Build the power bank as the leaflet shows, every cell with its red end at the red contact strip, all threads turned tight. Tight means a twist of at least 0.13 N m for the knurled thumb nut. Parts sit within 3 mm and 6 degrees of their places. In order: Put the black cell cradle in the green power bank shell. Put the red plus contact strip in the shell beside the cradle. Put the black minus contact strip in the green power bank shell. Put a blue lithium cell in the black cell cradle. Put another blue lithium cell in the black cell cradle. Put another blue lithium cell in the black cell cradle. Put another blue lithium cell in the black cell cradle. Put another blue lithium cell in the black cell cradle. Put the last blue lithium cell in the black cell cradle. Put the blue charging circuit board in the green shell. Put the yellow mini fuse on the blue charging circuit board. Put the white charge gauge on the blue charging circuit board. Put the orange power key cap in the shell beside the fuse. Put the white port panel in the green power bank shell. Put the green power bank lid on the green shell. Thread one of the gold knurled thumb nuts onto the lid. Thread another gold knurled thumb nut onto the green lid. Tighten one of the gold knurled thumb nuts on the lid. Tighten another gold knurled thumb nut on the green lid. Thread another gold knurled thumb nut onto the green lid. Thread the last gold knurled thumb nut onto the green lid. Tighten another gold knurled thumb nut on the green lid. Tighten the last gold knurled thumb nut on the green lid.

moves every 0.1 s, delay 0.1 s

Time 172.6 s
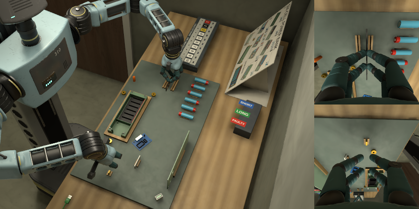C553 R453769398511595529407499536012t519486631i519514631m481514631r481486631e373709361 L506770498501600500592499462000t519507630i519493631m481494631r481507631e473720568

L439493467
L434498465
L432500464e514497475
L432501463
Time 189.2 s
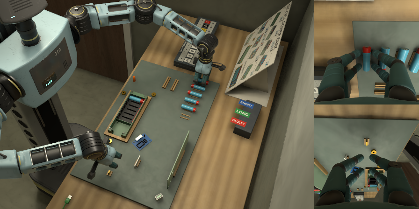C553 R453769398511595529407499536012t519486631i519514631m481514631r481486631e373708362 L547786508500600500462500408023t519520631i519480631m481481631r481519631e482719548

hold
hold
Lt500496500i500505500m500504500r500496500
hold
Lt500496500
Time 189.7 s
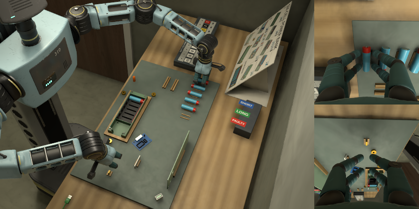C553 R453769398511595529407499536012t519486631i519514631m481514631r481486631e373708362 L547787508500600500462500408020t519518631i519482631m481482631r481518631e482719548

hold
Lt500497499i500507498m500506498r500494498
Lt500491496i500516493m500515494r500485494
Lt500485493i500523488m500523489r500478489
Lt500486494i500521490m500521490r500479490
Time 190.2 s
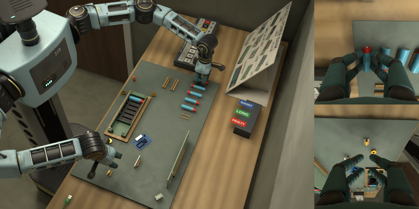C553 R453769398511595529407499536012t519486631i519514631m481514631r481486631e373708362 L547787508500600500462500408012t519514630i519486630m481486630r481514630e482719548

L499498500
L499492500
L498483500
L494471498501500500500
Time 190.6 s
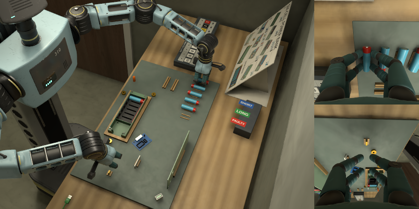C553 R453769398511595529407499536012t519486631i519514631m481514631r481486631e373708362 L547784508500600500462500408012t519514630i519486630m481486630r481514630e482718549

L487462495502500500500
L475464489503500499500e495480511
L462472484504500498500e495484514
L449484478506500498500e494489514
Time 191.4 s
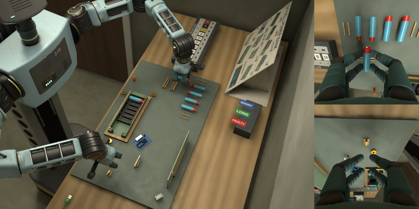C553 R453769398511595529407499536012t519486631i519514631m481514631r481486631e373708362 L518771495506599512462514409012t519514630i519486630m481486630r481514630e479710556

L433500470508500498500
L433500470508500498500
L433500470508500498500e508491465
L434501471508500498500e508491459
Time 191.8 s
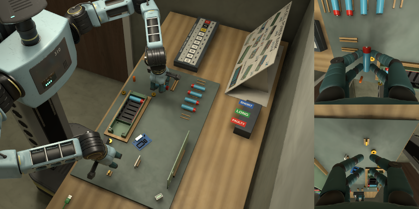C553 R453769398511595529407499536012t519486631i519514631m481514631r481486631e373708362 L495771484510597522462524410012t519514630i519486630m481486630r481514630e481707548

L436501472507500498500e506491454
L444505475506500498500
L455511480505500498500
L470521487
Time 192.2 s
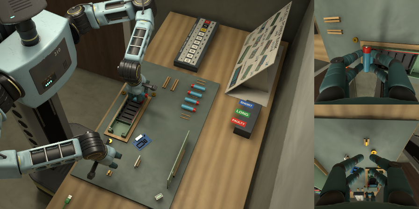C553 R452769398511595529407499536012t519486631i519514631m481514631r481486631e373708362 L475772475514595530463533413012t519514630i519486630m481486630r481514630e483705532

L482526494502500500500
L491520498
hold
hold
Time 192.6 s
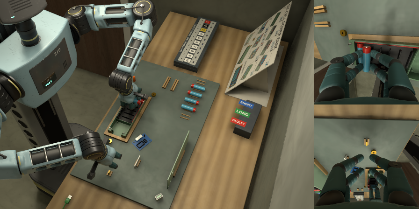C553 R453769398511595529407499536012t519486631i519514631m481514631r481486631e373708362 L470779473514594532463534414012t519514630i519486630m481486630r481514630e483708527

L499500501
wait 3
L500500501
L500500502
hold
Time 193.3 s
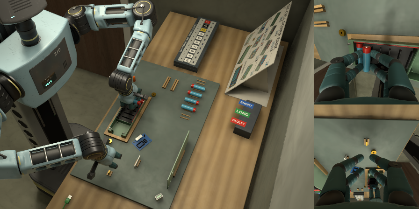C553 R452769398511595529407499536012t519486631i519514631m481514631r481486631e373708362 L470780473514594531463534414012t519514630i519486630m481486630r481514630e483708527

hold
L500499501
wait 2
L500504501500499501500
L500509501500498501500
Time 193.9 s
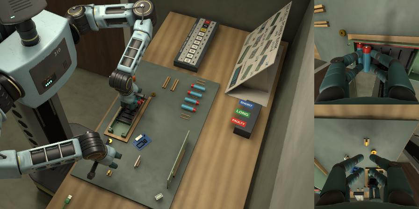C553 R452769398511595529407499536012t519486631i519514631m481514631r481486631e373708362 L471780474513594531463534413012t519514630i519486630m481486630r481514630e483709527

L500511501501498501500
L500509501
L499505501
hold
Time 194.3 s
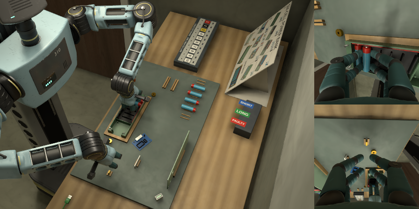C553 R453769398511595529407499536012t519486631i519514631m481514631r481486631e373708362 L471784474512594533465535413012t519514630i519486630m481486630r481514630e484710527

L499500501499500500500
hold
hold
Lt500491496i500516493m500516493r500485493
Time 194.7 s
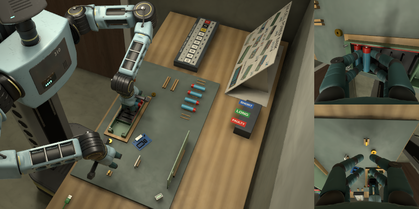C553 R453769398511595529407499536012t519486631i519514631m481514631r481486631e373708362 L471784474512594532465534413012t519514630i519486630m481486630r481514630e484711527

Lt500497499i500505498m500506498r500495498
Lt500501500i500499500m500499500r500501500
Lt500503500i500497500m500497500r500503500
Lt500502500r500502500
hold
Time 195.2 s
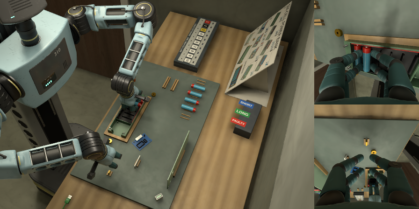C553 R452769398511595529407499536012t519486631i519514631m481514631r481486631e373708362 L471784474512594532465534413017t519517630i519484630m481483630r481517630e484711527

L499498501t500501500i500498500m500498500r500501500
L499488501t500502501i500498501m500498501r500502501
L500477501t500502501i500498501m500498501r500502501
L506473501499500500500t500502501r500502501
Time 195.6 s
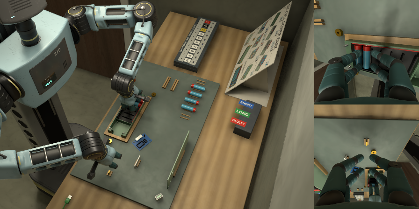C553 R453769398511595529407499536012t519486631i519514631m481514631r481486631e373708362 L471781474512594532465534413020t519518631i519482631m481482631r481518630e483709528

L515476503498500501500i500499500m500499500
L531484504496500502500
L545492506494500503500i500499500r500501500
L560497507491500503500
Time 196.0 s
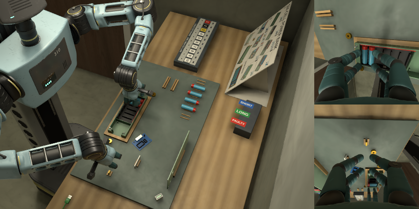C553 R452769398511595529407499536012t519486631i519514631m481514631r481486631e373708362 L478774474510595529464530412023t519520631i519481631m481481631r481519631e483707534

L569499508490501503500
L574500509489501503500e498505521
L574501510489501503500
L575505509488501503500
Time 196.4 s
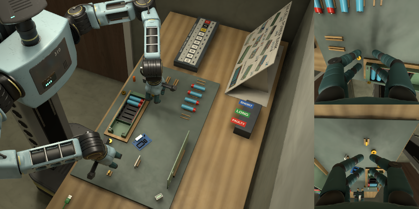C553 R453769398511595529407499536012t519486631i519514631m481514631r481486631e373708362 L502773476505598517462517409023t519520631i519480631m481481631r481520631e483709542

L573509509489501503500
L564514508490501502500
L552517507492500501500
L535515505494500499500
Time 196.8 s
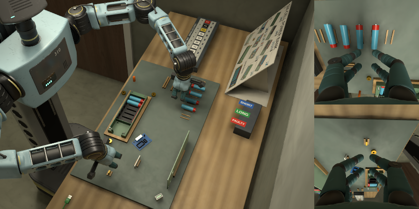C553 R453769398511595529407499536012t519486631i519514631m481514631r481486631e373708361 L527777479499600504461504408023t519520631i519480631m481481631r481520631e484714539

L520511503
L508506501
L502502500499500499500
hold
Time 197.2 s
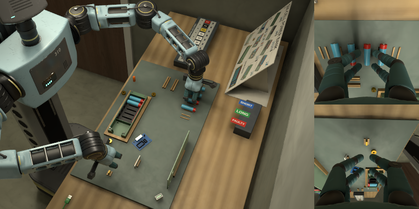C553 R453769398511595529407499536012t519486631i519514631m481514631r481486631e373708362 L535781480500600500461500408023t519520631i519480631m481481631r481520631e484716537

hold
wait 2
L498499500
hold
hold
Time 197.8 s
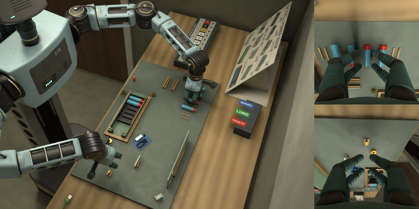C553 R453769398511595529407499536012t519486631i519514631m481514631r481486631e373708362 L535781480500600500461500408023t519520631i519480631m481481631r481520631e484716537

hold
L498506500
L498512500501500500500
L498515500
L499513501
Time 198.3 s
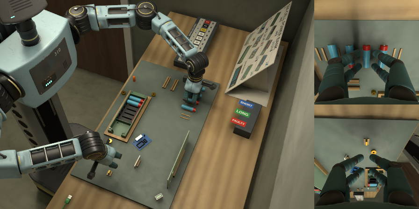C553 R453769398511595529407499536012t519486631i519514631m481514631r481486631e373708362 L534785479500600501461501408023t519520631i519480631m481481631r481520631e484718536

hold
L498503501
hold
hold
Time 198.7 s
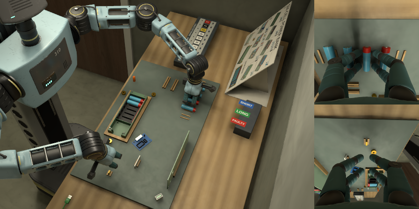C553 R453769398511595529407499536012t519486631i519514631m481514631r481486631e373708362 L534786480500600501461501408023t519520631i519480631m481481631r481520631e484719536

hold
Lt500495500i500505500m500504500r500495500
hold
Lt500495500i500505500m500504500r500495500
Lt500499500i500502500m500501500r500498500
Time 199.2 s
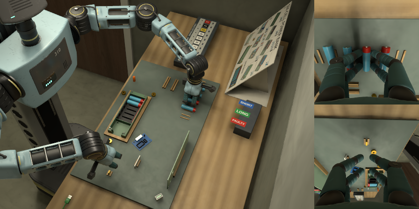C553 R453769398511595529407499536012t519486631i519514631m481514631r481486631e373708362 L534786480500600501461501408013t519514631i519485631m481485630r481514631e484719536

Lt500493497i500510496m500509496r500490496
Lt500488495i500519492m500518493r500482492
L499498501t500486493i500522489m500521490r500479490
L499492501t500486494i500522489m500521490
L499483500t500486494i500522489m500521490r500479490
L496472500
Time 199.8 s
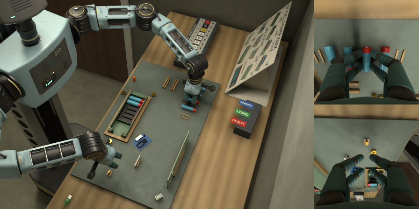C553 R453769398511595529407499536012t519486631i519514631m481514631r481486631e373708362 L534784480500600501461501408011t519513630i519486630m481486630r481514630e484718537

L492465499501500500500
L480470497503500499500
L468480495504500498500
L453491492506500498500e498489508
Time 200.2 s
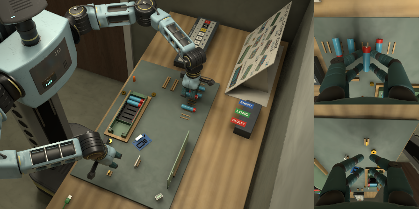C553 R453769398511595529407499536012t519486631i519514631m481514631r481486631e373708362 L528774479502600503461504408011t519513630i519486630m481486630r481514630e483713540

L441496490508500497500e498489505
L433499489510500497500e499490498
L429500488510500497500e500491491
L428500488510500497500
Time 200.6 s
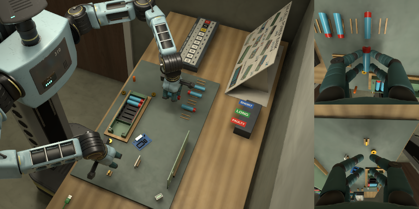C553 R453769398511595529407499536012t519486631i519514631m481514631r481486631e373708362 L506773475506599514462515409011t519513630i519486630m481486630r481514630e483709541

L429500487510500497500
L430500488510499497500
L433501489510499497500
L441501491508500498500
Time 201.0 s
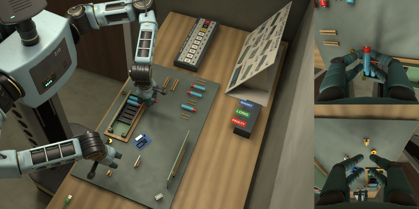C553 R453769398511595529407499536012t519486631i519514631m481514631r481486631e373708362 L482773471511596525463528411011t519513630i519486630m481486630r481514630e483707532

L453504492506500498500
L468512495504500499500
L481520498
L491517500
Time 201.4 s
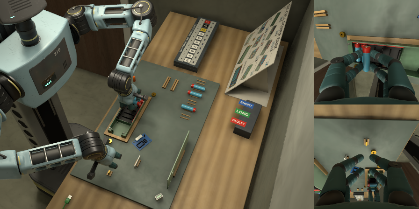C553 R452769398511595529407499536012t519486631i519514631m481514631r481486631e373708362 L469777468514594531464534413011t519513630i519486630m481486630r481514630e483708523

hold
hold
hold
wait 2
L500500501
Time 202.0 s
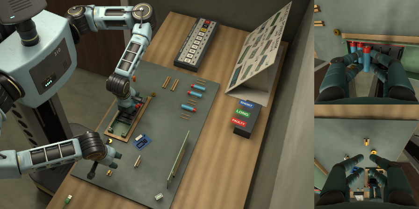C553 R452769398511595529407499536012t519486631i519514631m481514631r481486631e373708362 L468779468513594531464534413011t519513630i519486630m481486630r481514630e483709522

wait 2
L500505502501499500500
L500509502502499501500
L500511501
L500509501
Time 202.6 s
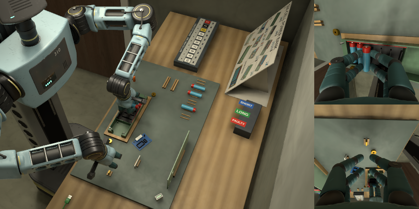C553 R452769398511595529407499536012t519486631i519514631m481514631r481486631e373708362 L468781469512594533464535413011t519513630i519486630m481486630r481514630e483710521

L500506501
hold
hold
hold
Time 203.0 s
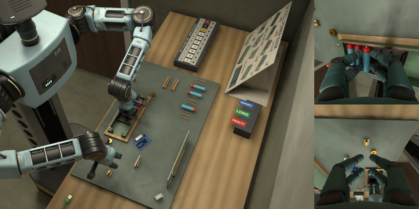C553 R452769398511595529407499536012t519486631i519514631m481514631r481486631e373708362 L469784469512594533464535414012t519514630i519485631m481485630r481514630e483711521

Lt500490496i500517492m500516493r500484493
Lt500497499i500506498m500506498r500494498
Lt500501500i500499500m500499500r500501500
Lt500503500i500497500m500497500r500503500
Lt500503500i500497500m500497500r500503500
hold
Lt500502500i500498500r500502500
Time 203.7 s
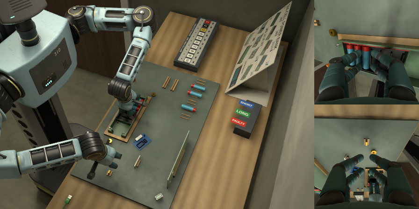C553 R452769398511595529407499536012t519486631i519514631m481514631r481486631e373708362 L469784469512594533464535413019t519517630i519482631m481482630r481517631e483711521

Lt500502500m500499500r500502500
L499499501m500498500r500502500
L499492501i500499500
L500484501
L504476501499500500500
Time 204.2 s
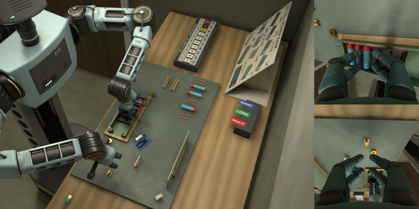C553 R453769398511595529407499536012t519486631i519514631m481514631r481486631e373708362 L469782469512594533464535413022t519519630i519481631m481481630r481519631e483710521

L510473502498500501500
L524479502496500502500
L539489503494500502500e501496522
L556496503492500503500e501500525
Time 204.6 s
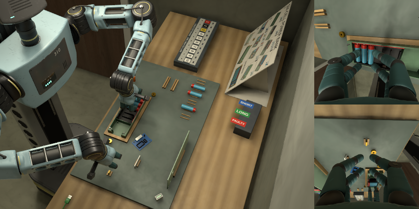C553 R452769398511595529407499536012t519486631i519514631m481514631r481486631e373708362 L474774469510595530463531412022t519519630i519481631m481480630r481519631e483707527

L567499503490500503500
L573499504489500504500
L575500504488501503500
L576504504487501503500
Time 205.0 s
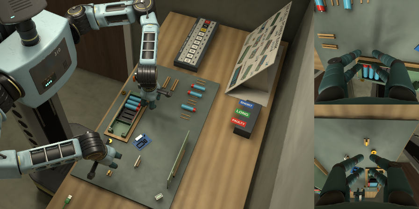C553 R453769398511595529407499536012t519486631i519514631m481514631r481486631e373708362 L498774469505598518462519409023t519519630i519480631m481480630r481519631e484709535

L574509504488501503500
L565514504489500502500
L553516503491500501500
L535515502494500500500
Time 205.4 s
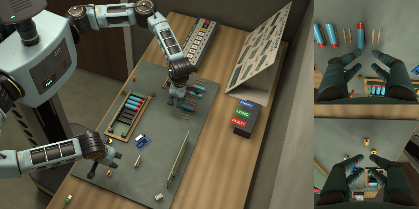C553 R453769398511595529407499536012t519486631i519514631m481514631r481486631e373708362 L523777470500600504461504408023t519519630i519480631m481480630r481519631e484715533

L520511501
hold
L502502500499500499500
hold
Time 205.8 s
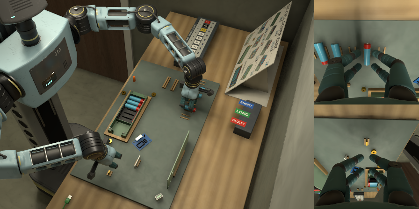C553 R453769398511595529407499536012t519486631i519514631m481514631r481486631e373708362 L530781470499600501461500408023t519519630i519480631m481480630r481519631e484717531

hold
L499500501
L499501501
L498506501
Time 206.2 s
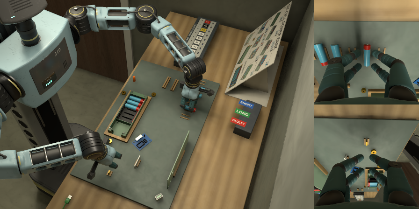C553 R453769398511595529407499536012t519486631i519514631m481514631r481486631e373708362 L531781470500600500461500408023t519519630i519480631m481480630r481519631e484717531

L498512500
L498515500
L498513500500501499500
L498508501
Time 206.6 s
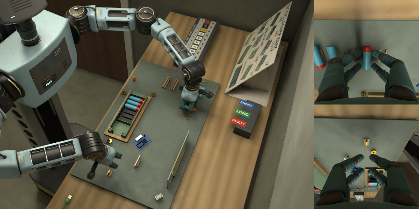C553 R453769398511595529407499536012t519486631i519514631m481514631r481486631e373708362 L530786470500600500461500408023t519519630i519480631m481480630r481519631e484719530

hold
hold
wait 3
Lt500496500i500504500m500504500r500496500
hold
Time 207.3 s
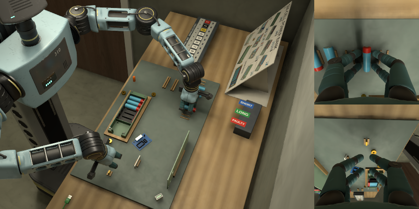C553 R453769398511595529407499536012t519486631i519514631m481514631r481486631e373708362 L530787470500600500461500408021t519518630i519481631m481481630r481519631e484719531

Li500504500r500496500
Lt500497500i500504500m500504500r500496500
Lt500498500i500503499r500496499
Lt500493497i500512495m500511496r500488495
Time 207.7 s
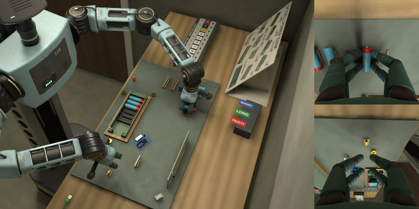C553 R453769398511595529407499536012t519486631i519514631m481514631r481486631e373708362 L530786470500600500461500408015t519516631i519484631m481484631r481516631e484719531

Lt500487494i500521490m500519491r500479490
Lt500486493i500522489m500521489r500478489
L498495500
L496488500t500488495m500520490
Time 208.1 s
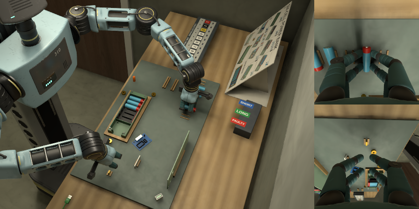C553 R453769398511595529407499536012t519486631i519514631m481514631r481486631e373708361 L530786470500600500461500408012t519514629i519486630m481486630r481514630e484719531

L489477500501500499500
L479467499503499499500
L464467497505499498500e499480507
L450476495507500497500e499481504
